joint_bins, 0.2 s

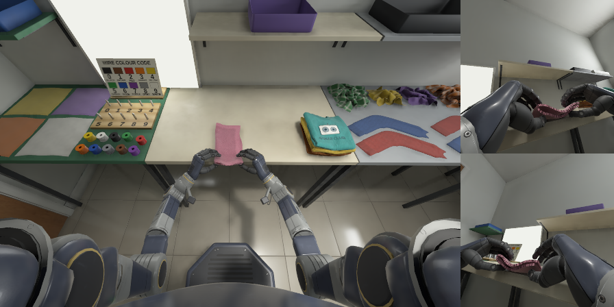R joints 22 7 -26 52 139 -64 -117, 509 -41 787, 51 82 -27, 47 0 88, 22, tips 16 27 125, 21 65 126, 4 64 126, -13 64 122, -28 68 110. L joints 15 7 -12 52 133 -68 -114, 509 56 787, 51 -82 -27, -47 0 -88, 23, tips 15 -27 125, 21 -65 126, 4 -65 125, -12 -63 122, -27 -68 109. Torso joints 556. Base. Head 0 55. Camera 105 0 1407, 57 0 -82, 0 -100 0

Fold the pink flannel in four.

128 128 128 126 129 127 126 35 127 131 128 128 125 128 128 126 128 128 126 128 128 124 128 128 128 128 126 129 127 127 33 128 125 128 128 131 128 128 131 128 128 130 128 128 130 128 128 128 128 128 128 128
